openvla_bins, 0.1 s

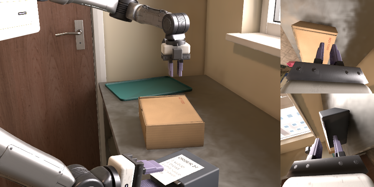R 26 178 702, 80 1 60, -15 97 19, 34. L 127 -77 1178, 2 95 31, 100 -5 7, 20. Base. Camera 466, -2 -95 -31

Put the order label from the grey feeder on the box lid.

129 128 129 128 128 128 92 128 128 128 128 128 128 54 128 128 128
